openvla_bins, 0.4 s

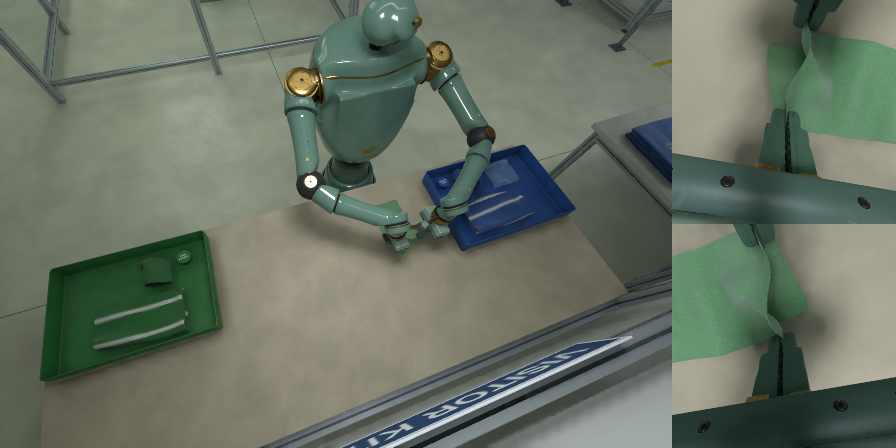R 224 73 1133, 18 37 91, 34 85 -41, 2. L 317 42 1143, -30 51 81, -33 -85 41, 2. Base. Camera 1094, 4 -46 -89

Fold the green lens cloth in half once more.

124 122 122 127 128 128 6 127 124 127 128 129 127 11 128 128 128
